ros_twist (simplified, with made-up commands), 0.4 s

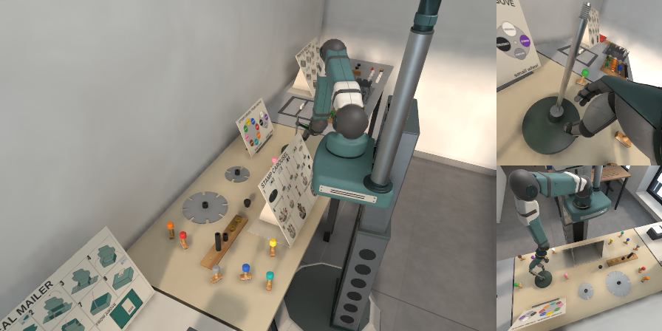R 275 -464 83, 36 -2 -93, -8 -100 0, 48, tips 15 15 124, 24 78 125, 7 79 125. Base. Camera 59 1140 1139, 24 -76 -61, -95 -31 1

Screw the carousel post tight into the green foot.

twist: {linear: {x: 0.006, y: 0.000, z: -0.008}, angular: {x: 0.00, y: 0.00, z: 0.01}}
gripper: {position: 0.049}
thumb: {thumb_x: 0.000, thumb_y: 0.000, thumb_z: 0.000}
index: {index_x: 0.000, index_y: 0.000, index_z: 0.000}
middle: {middle_x: 0.000, middle_y: 0.000, middle_z: 0.000}
cmd_vel: {linear: {x: 0.000, y: 0.000}, angular: {z: 0.000}}
